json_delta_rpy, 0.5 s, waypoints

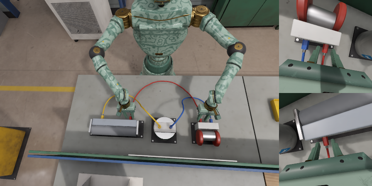R 673 -194 80, 40 12 -91, -1 -99 -14, 36. L 674 279 81, 40 -13 -91, -1 -99 14, 36. Base. Camera 910 -29 1104, -37 -10 -92, -5 100 -8

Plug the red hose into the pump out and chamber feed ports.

{"right": {"position": {"x": -55.7, "y": -16.7, "z": 84.4}, "rotation": {"roll": 0.1, "pitch": -0.6, "yaw": -0.4}, "grip": 0.73}, "left": {"position": {"x": -55.4, "y": 17.1, "z": 84.4}, "rotation": {"roll": -0.1, "pitch": -0.3, "yaw": -0.1}, "grip": 0.73}, "base": {"forward": 0.1, "left": 0.0, "turn_left": 0.0}}
